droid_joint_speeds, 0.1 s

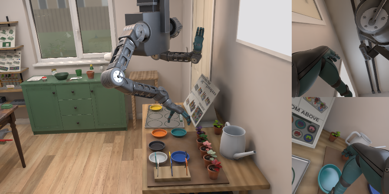R joints 10 57 -78 120 -24 -52 84, 292 -166 1001, 8 2 -100, 96 25 8, 96, tips 15 -19 119, 21 112 120, 4 113 122, -12 113 118. L joints -48 16 16 138 -2 71 77, 235 227 1481, 34 -84 42, -1 -45 -89, 96, tips 15 12 123, 21 -106 124, 4 -106 125, -13 -107 122. Torso joints 675. Base. Camera 893 -1374 1688, -54 77 -36, 83 56 -4

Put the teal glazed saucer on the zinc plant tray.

[-0.07, -0.24, 0.02, -0.49, -0.19, 0.24, 0.14, 0.00, 0.000, 0.000, 0.000, 0.000, 0.000, 0.000, 0.000, 0.000, 0.000, 0.000, 0.000, 0.000, 0.01, 0.00, -0.01, 0.00, 0.00, 0.00, 0.00, 0.00, 0.000, 0.000, 0.000, 0.000, 0.000, 0.000, 0.000, 0.000, 0.000, 0.000, 0.000, 0.000, 0.000, 0.000, 0.000, 0.00]
